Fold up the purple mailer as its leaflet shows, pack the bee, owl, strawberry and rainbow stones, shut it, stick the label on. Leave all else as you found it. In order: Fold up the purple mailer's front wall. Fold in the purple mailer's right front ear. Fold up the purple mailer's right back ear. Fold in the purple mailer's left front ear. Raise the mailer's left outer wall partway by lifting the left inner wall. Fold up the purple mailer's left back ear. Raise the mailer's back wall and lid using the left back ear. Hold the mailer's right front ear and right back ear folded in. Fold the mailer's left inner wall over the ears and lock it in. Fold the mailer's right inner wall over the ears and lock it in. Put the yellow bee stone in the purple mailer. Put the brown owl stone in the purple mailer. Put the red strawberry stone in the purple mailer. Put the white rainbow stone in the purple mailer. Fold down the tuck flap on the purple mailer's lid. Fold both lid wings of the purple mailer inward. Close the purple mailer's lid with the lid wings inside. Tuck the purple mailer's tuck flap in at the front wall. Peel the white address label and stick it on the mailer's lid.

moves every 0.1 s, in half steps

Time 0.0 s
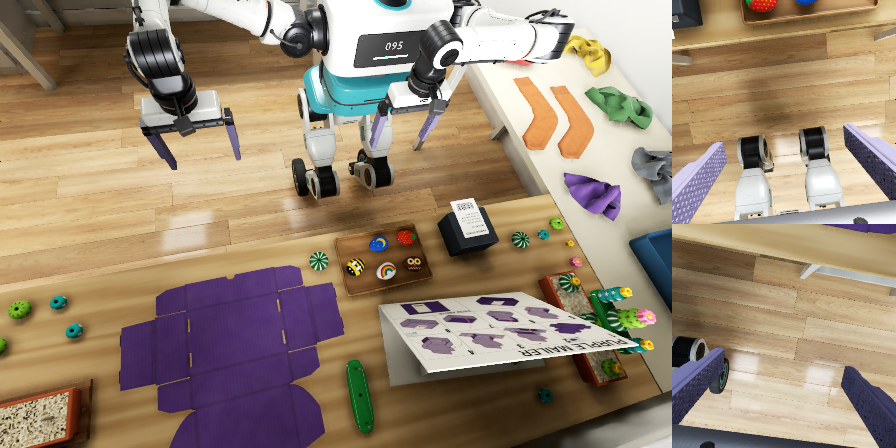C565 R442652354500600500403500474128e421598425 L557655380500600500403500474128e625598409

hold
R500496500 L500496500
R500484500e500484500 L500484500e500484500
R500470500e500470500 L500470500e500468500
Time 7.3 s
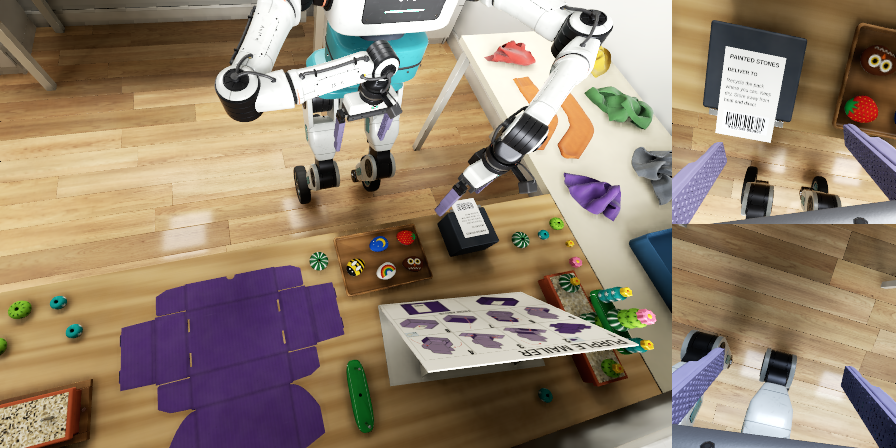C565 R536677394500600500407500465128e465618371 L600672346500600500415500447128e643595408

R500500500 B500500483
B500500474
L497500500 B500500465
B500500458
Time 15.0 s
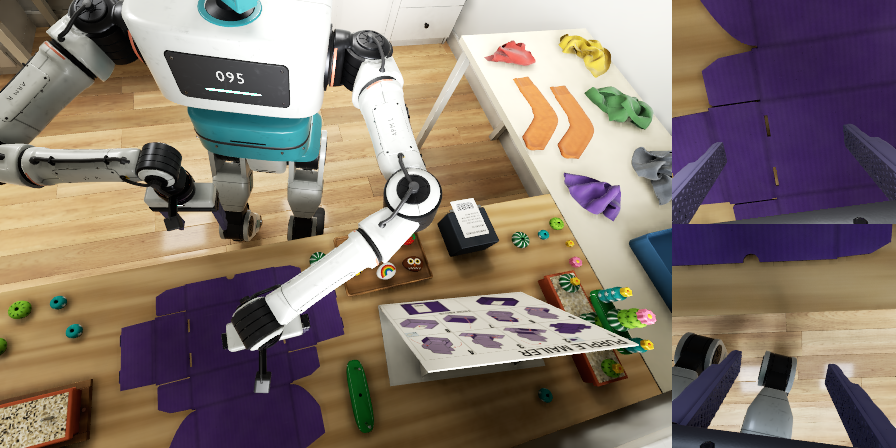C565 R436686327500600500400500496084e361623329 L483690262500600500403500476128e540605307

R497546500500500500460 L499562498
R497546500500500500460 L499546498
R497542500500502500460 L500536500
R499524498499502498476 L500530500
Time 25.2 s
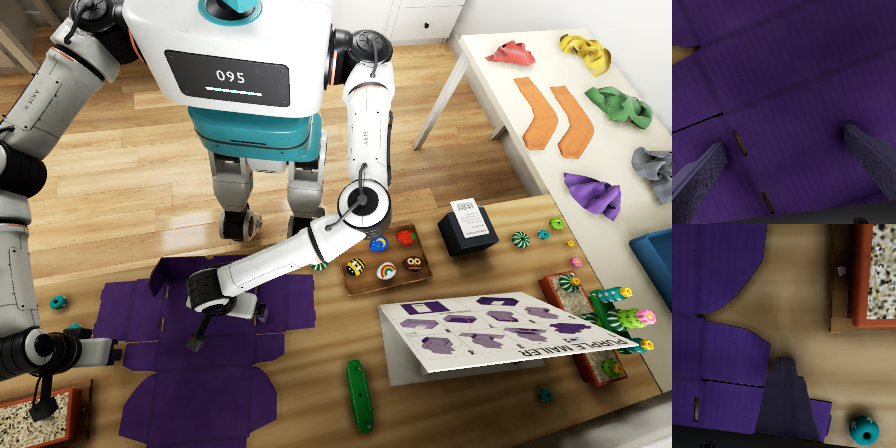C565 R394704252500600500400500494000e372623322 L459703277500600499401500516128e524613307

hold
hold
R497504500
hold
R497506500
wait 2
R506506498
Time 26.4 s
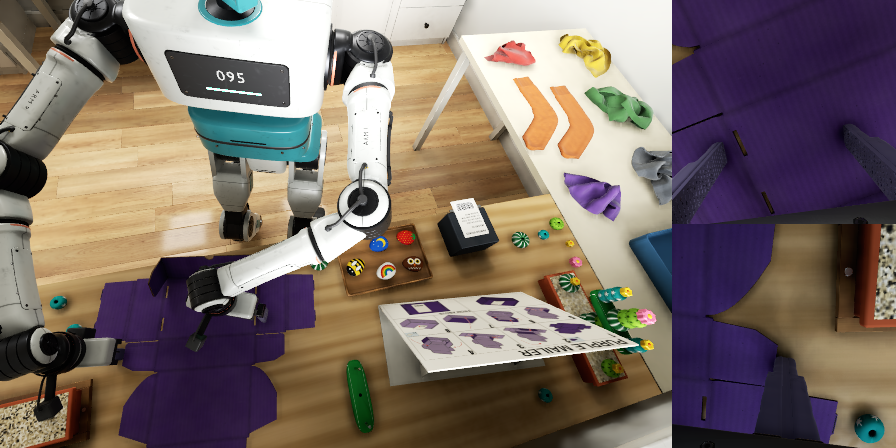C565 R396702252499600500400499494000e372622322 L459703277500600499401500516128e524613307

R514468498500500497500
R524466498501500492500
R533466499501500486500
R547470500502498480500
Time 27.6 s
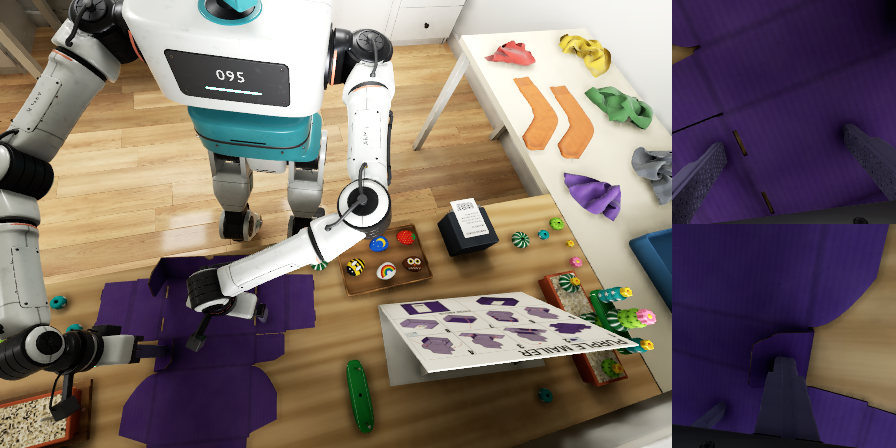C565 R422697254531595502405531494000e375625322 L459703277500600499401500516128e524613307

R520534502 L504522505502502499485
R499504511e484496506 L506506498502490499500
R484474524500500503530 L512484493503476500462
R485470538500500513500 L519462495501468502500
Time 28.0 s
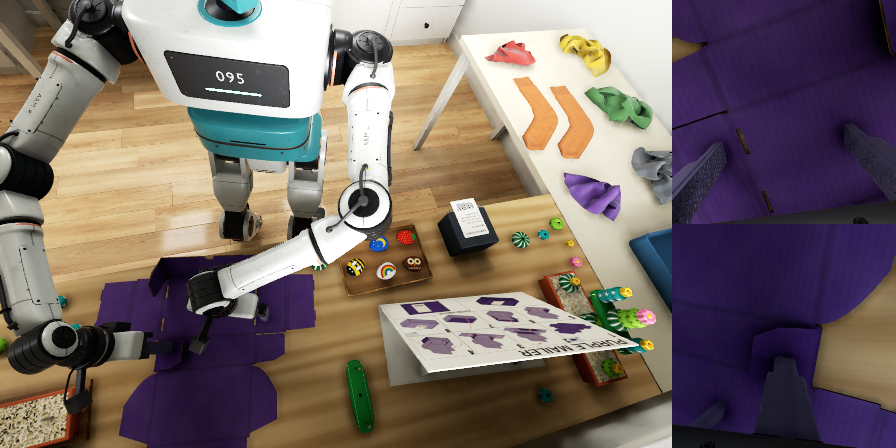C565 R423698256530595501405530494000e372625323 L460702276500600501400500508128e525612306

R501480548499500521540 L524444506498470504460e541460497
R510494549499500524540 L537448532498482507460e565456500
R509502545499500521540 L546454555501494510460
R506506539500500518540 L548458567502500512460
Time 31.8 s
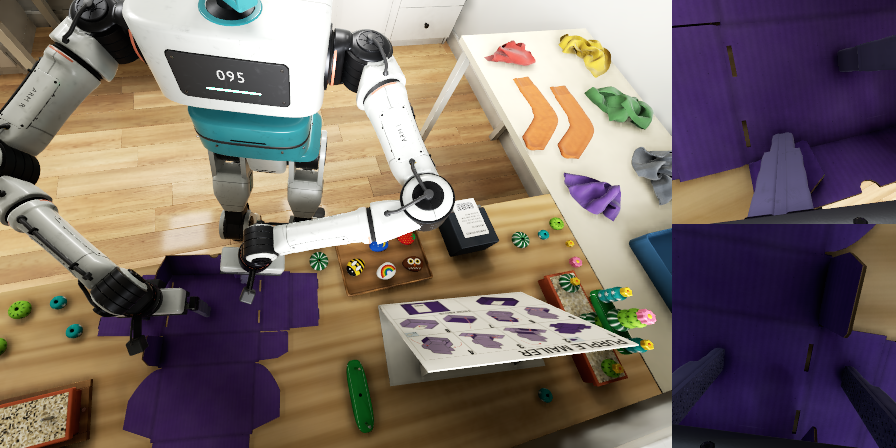C565 R424703275500600499400500494128e368623325 L462699298474597499403474495000e550611310

L501506486e500498500
L528496446501500502500e517490504
L549490425502500499500
L565490425501500492500
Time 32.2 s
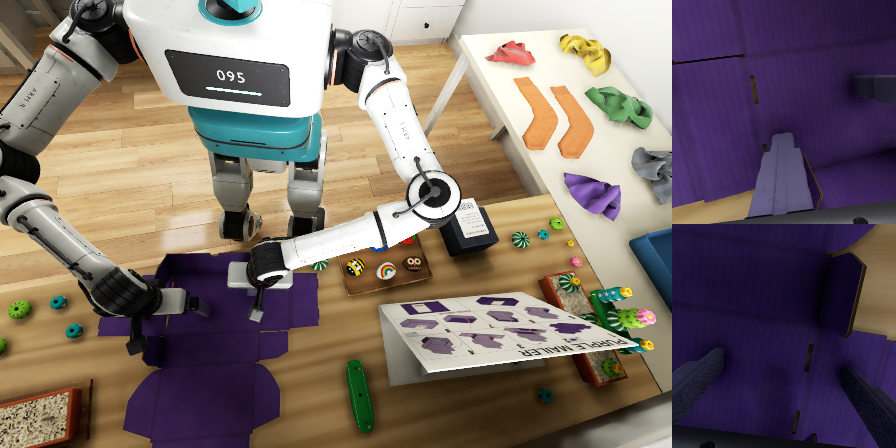C565 R424703275500600499400500494128e368623325 L469698287475597499403475495000e552610311

L580492443500500487500
L591496469501500486500
L598500489500500484500
L598502505502500483500
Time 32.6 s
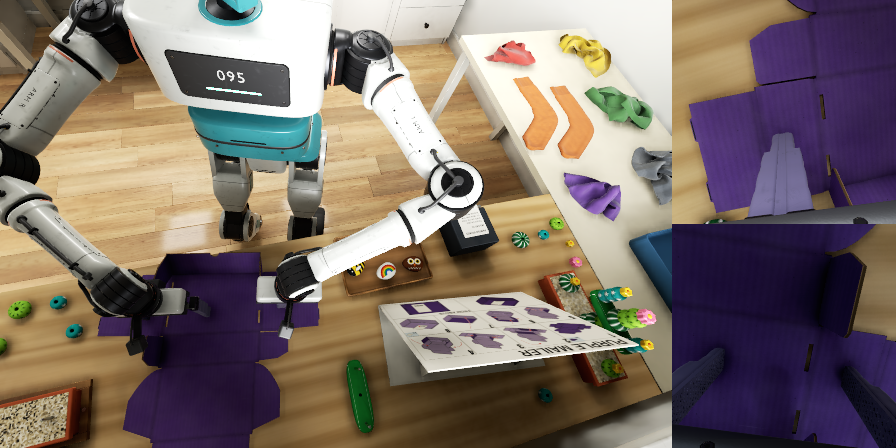C565 R424703275500600499400500494128e368623325 L489697282486599499401486495000e561607314

L597504513502500483500
L597502513502500483500e549480527
L596502512500500484500e546480530
L590502511501500486500
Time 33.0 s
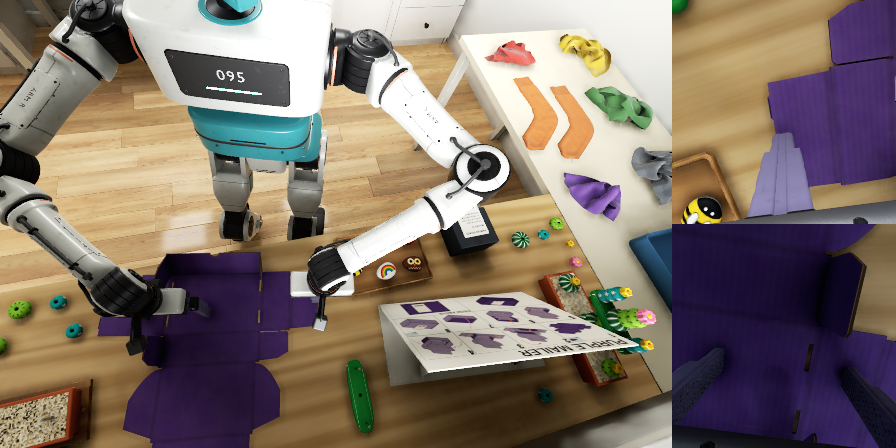C565 R424703275500600499400500494128e368623325 L510697286497600499400497495000e571603321

L556504508502500490500
hold
L500502497
hold
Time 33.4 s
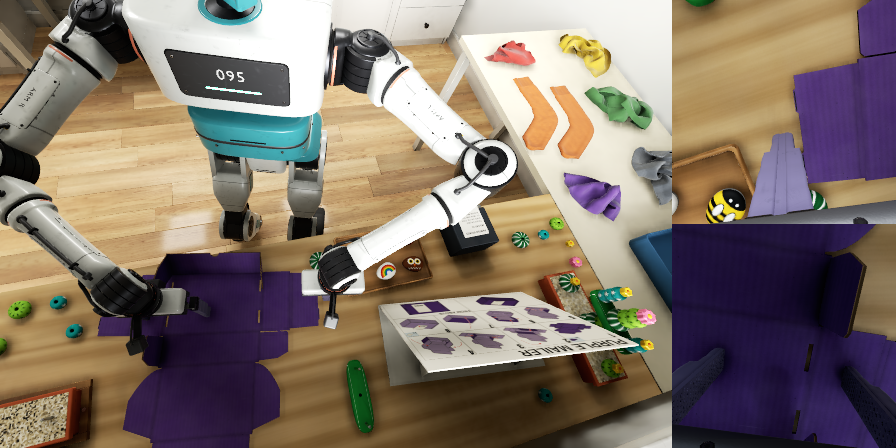C565 R424703275500600499400500494128e368623325 L515697287500600500400500495000e574603323

L499504496
L497514497
L497526497
L499532496
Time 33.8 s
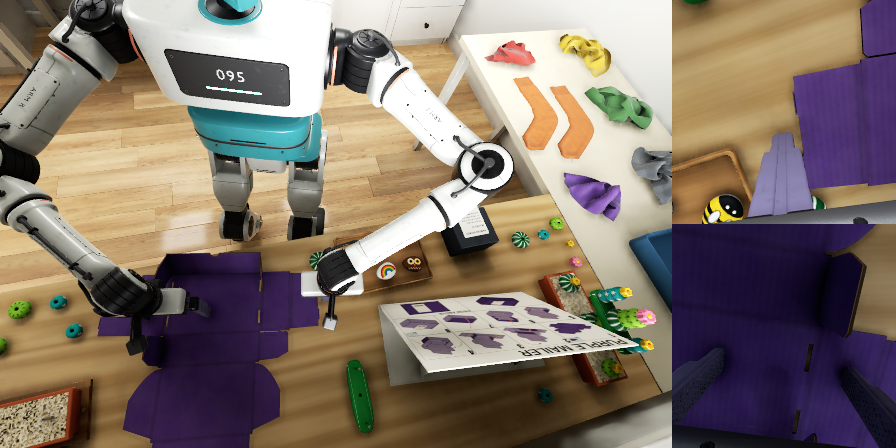C565 R424703275500600499400500494128e368623325 L514700286500600500400500495000e574604322

L499532496
L492520496
L485508497
L481502495
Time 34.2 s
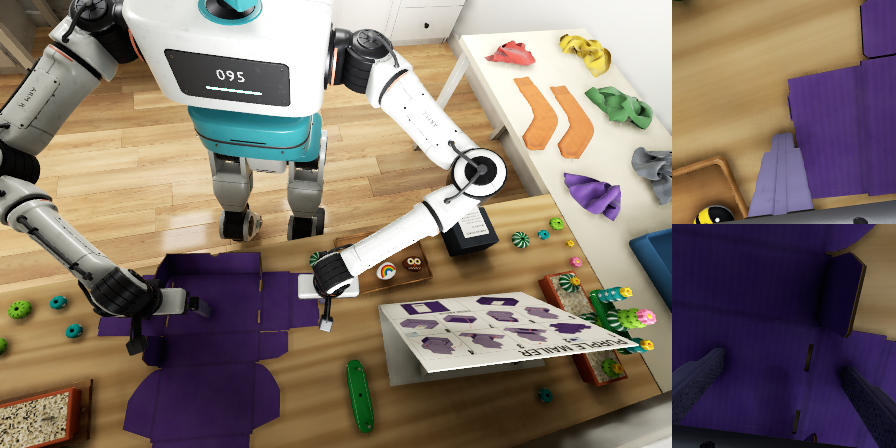C565 R424703275500600499400500494128e368623325 L512704286500600500400500495000e572606321

L482502497
hold
L487500497
R501532504 L487492497
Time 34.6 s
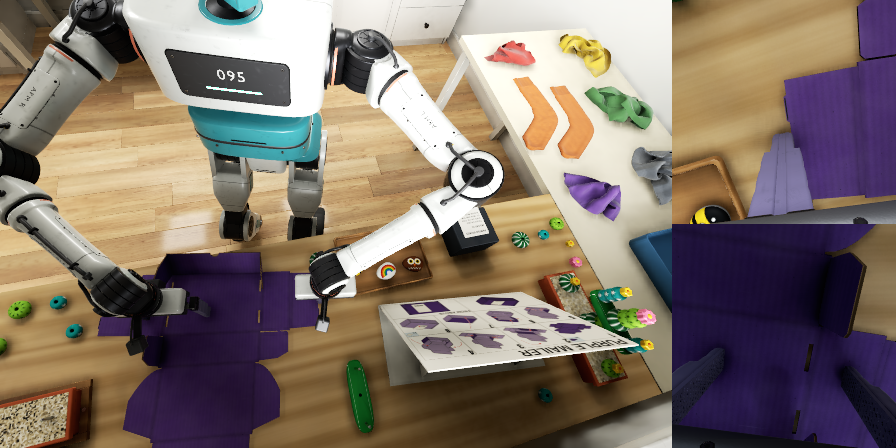C565 R424703275500600499400500494128e368623325 L512704286501600500400501495000e570606320

L487480497
L482470497499500506500
L476468496501500510500
L468466496499500521500
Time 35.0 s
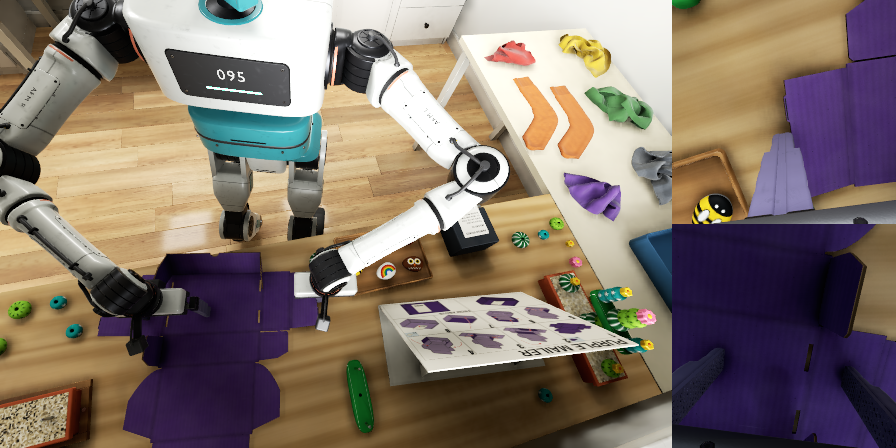C565 R424703275500600499400500494128e368623325 L511697286498600500400498494000e571604321

L459466498500500531500
L452472496498502538500
L449484495498502541500
L451500497498500538500
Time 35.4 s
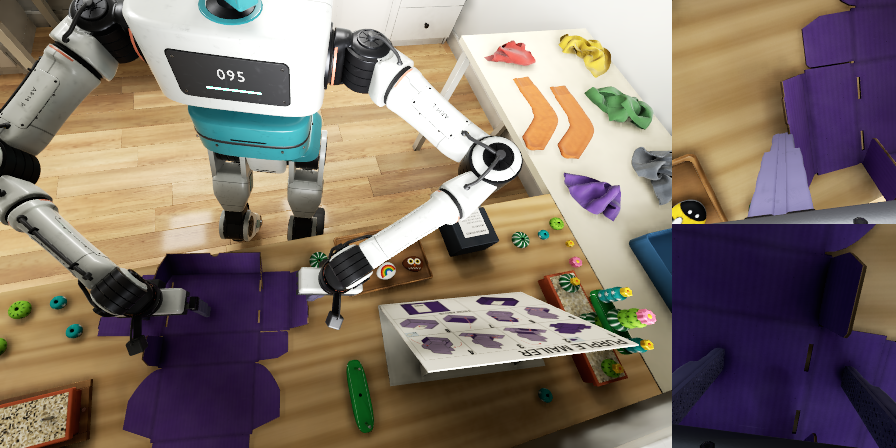C565 R424703275500600499400500494128e368623325 L502692285473596498404473495000e579605327

L463510497500500531500
L477508498500500518500
hold
L497502497501500502500
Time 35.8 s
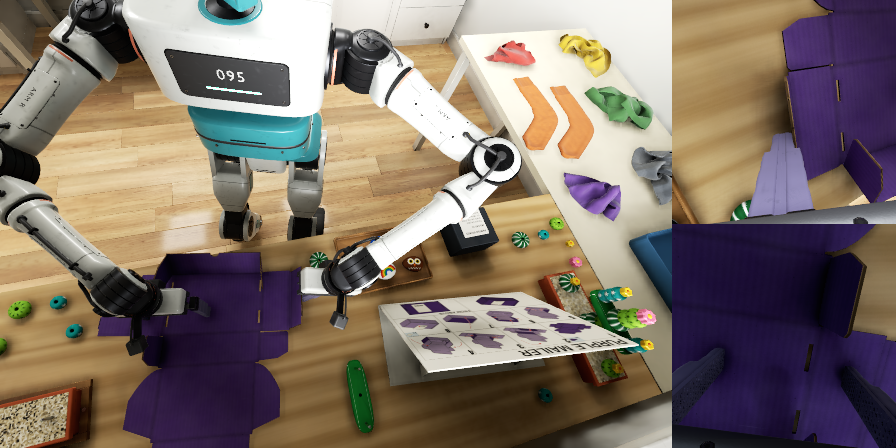C565 R424703275500600499400500494128e368623325 L499693285463593498407463495000e581608330

hold
hold
L486520499499500508500e501506502
L477536501499500511500
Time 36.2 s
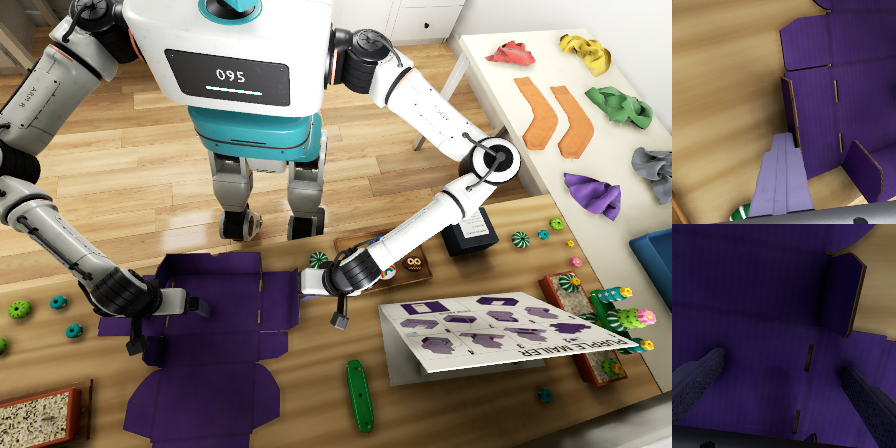C565 R424703275500600499400500494128e368623325 L498695285459591497409459495000e581609330

L482540500502500499500
L490536498502500483500
L496532498503500472500
L496526498502500467500
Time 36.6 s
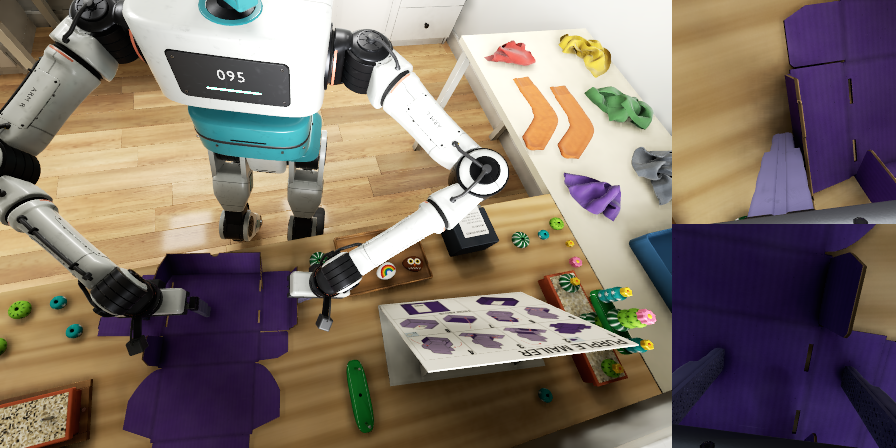C565 R424703275500600499400500494128e368623325 L496701286472596499404472495000e576610324

L492518496501500473500
L486508496500500484500
L486494496
L485478497
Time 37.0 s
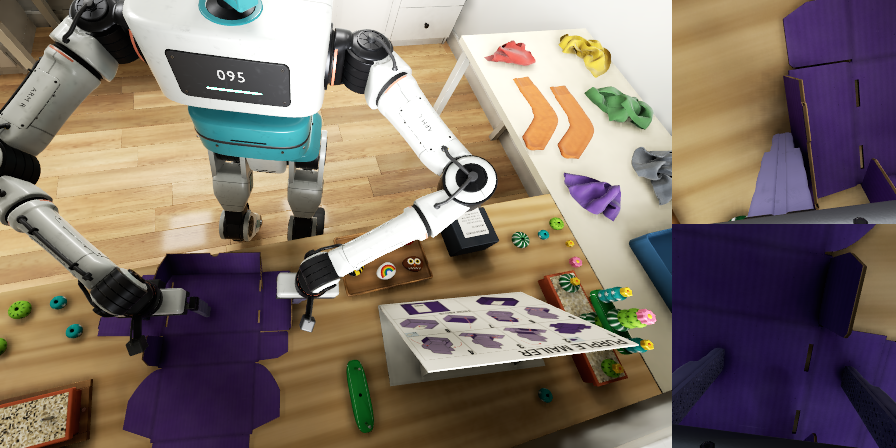C565 R424703275500600499400500494128e368623325 L495701285483598499402483495000e568608319

L479466497501500507500
L471462496499500514500
L458464496499500521500
L444470495499500527500
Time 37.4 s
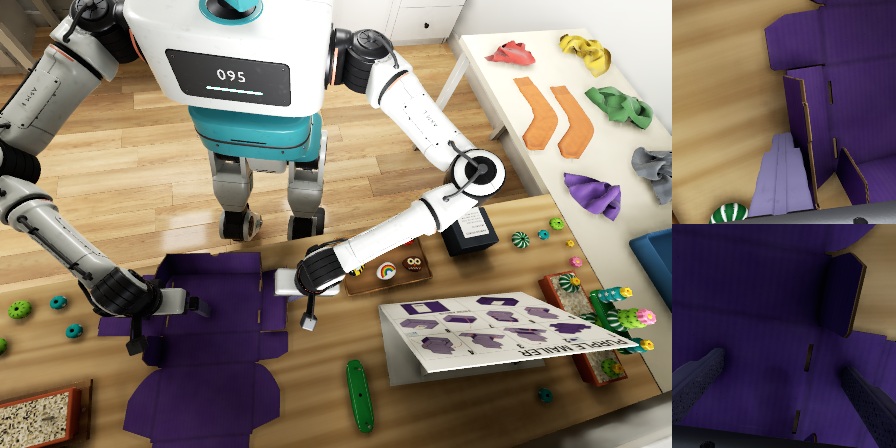C565 R424703275500600499400500494128e368623325 L490693285473596499404473495000e571606320

L430484494499500527500
L432496497499500521500e489512493
L436496496498500517500e478506487
L449500495501500510500
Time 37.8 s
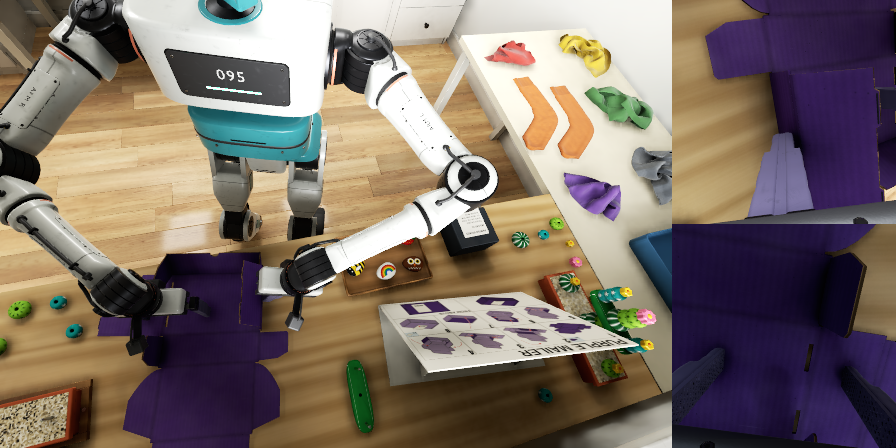C565 R424703275500600499400500494128e368623325 L476691284459591498409459496000e568608319

L496508493502500499500
L547512487499500490500
L576516479500498484500
L575516469502500480500
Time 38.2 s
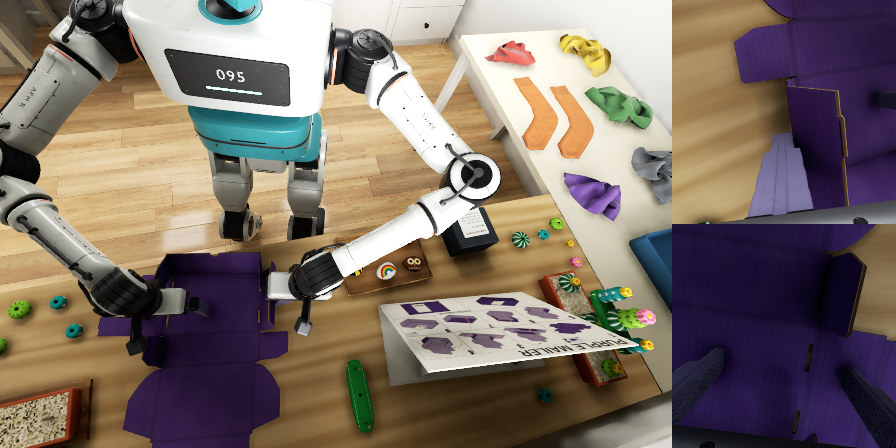C565 R424703275500600499400500494128e368623325 L486693282467594498406467495000e570608320

L565518443503500472500
L550522422502500465500
L534528412501500463500
L519532417502500465500
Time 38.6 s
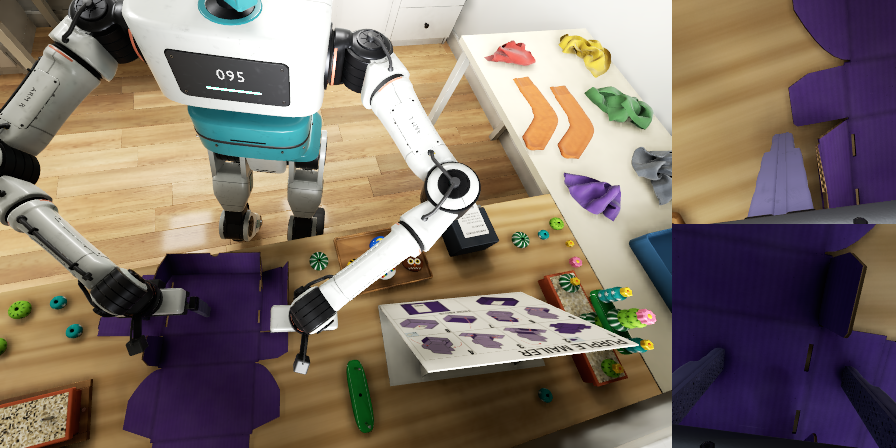C565 R424703275500600499400500494128e368623325 L496698266490600500401490495000e559607314

L507536442501500476500
L498538470498500486500
L498528486
hold
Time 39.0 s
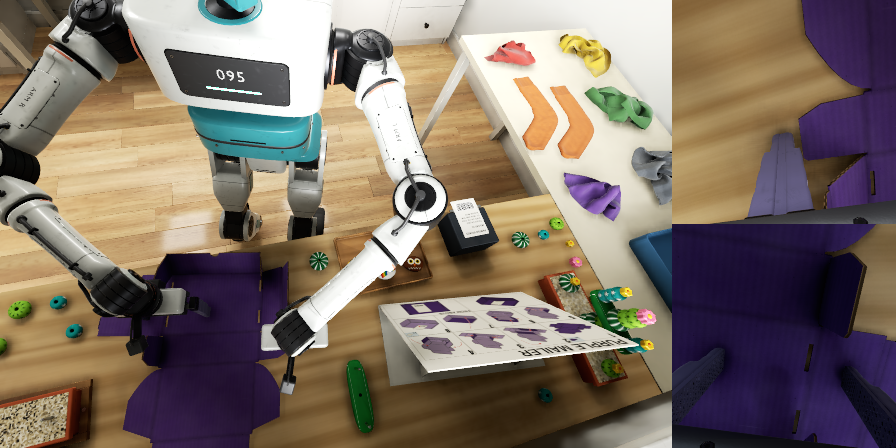C565 R424703275500600499400500494128e368623325 L496703260500600500400500495000e547610309

hold
hold
hold
L499504498
L499506498
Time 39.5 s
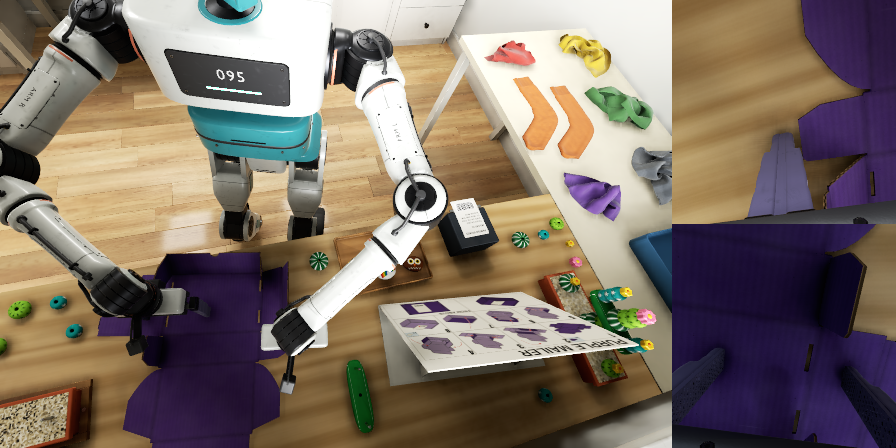C565 R424703275500600499400500494128e368623325 L496703260500600499400500495000e547610309

hold
L499506498
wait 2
L490502498
L482500497
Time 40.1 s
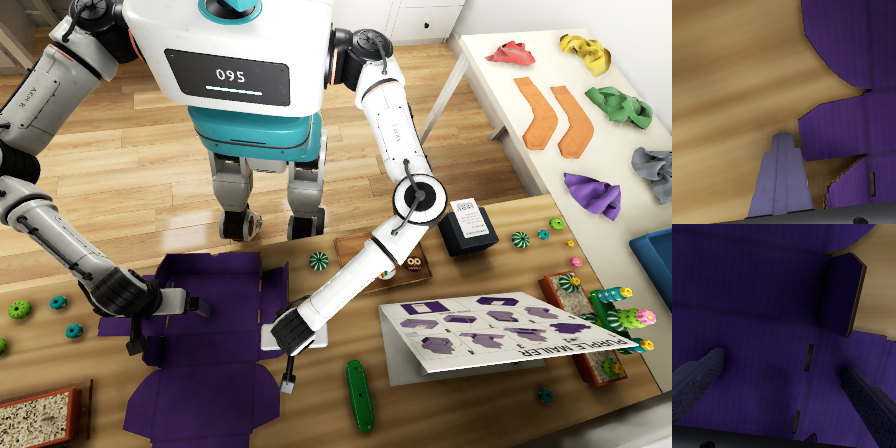C565 R424703275500600499400500494128e368623325 L496704260500600499400500495000e546611309

L486490496
L493480498
L490472498501498502500
L485470497
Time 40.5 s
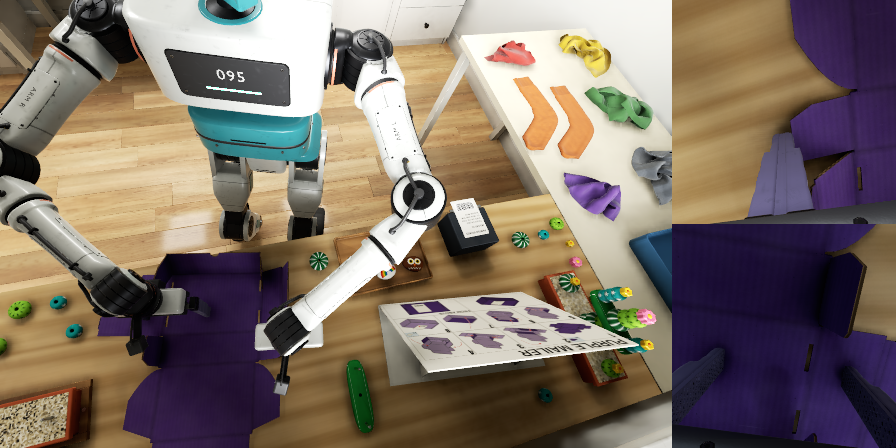C565 R424703275500600499400500494128e368623325 L494699260500600500400500494000e545609309

L476468496501500507500e503482500
L465466495500502516500e510480502
L454474494499500521500e510492502
L441484495499500524500
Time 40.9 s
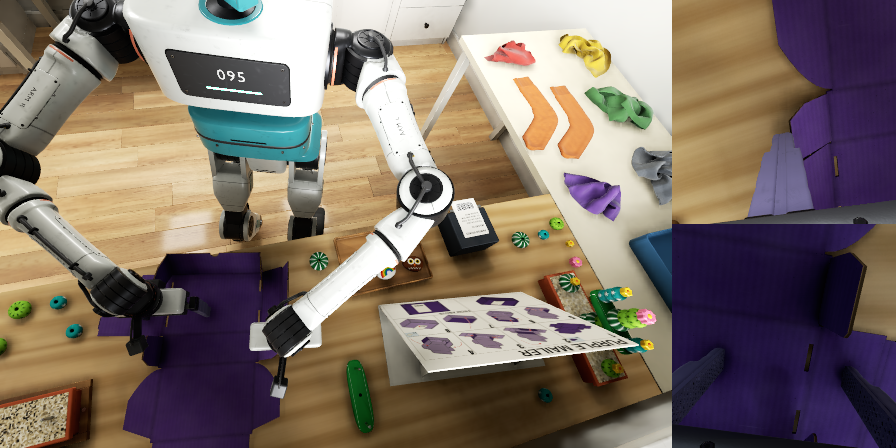C565 R424703275500600499400500494128e368623325 L489692260492600500400492494000e547605309

L432502494499500527500
L430522494499500527500
R499532506 L434538495501500523500
R499532506 L444522495498500520500
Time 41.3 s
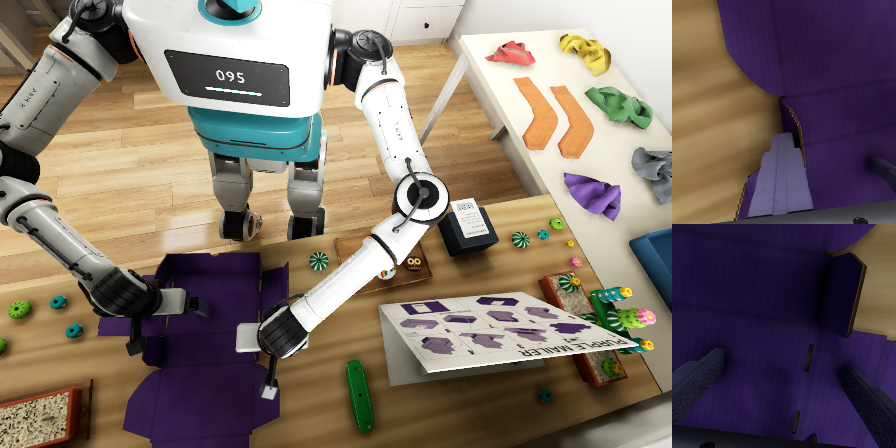C565 R424703275500600499400500494128e368623325 L475693259474597499404474494000e546610309

L453526497499500511500
L461532496
L471538496
L483534496
